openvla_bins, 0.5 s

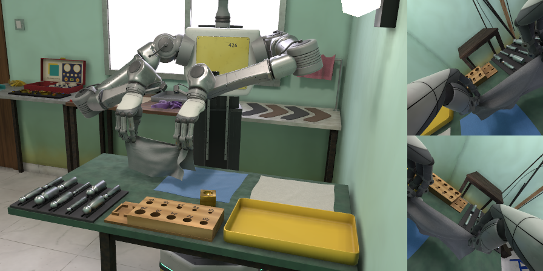R -237 8 1303, -3 97 24, -29 22 -93, 0, tips 17 41 134, 25 54 136, 7 57 136, -11 52 131. L -61 30 1254, -3 97 24, 29 -22 93, 0, tips 20 -56 130, 25 -69 134, 5 -61 133, -11 -63 132. Base. Camera 1303, 2 -96 -28

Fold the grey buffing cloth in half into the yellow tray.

124 117 112 124 128 129 0 128 128 128 128 128 128 128 128 128 128 128 128 124 115 110 125 128 130 0 128 128 128 128 128 128 128 128 128 128 128 128 128 128 128
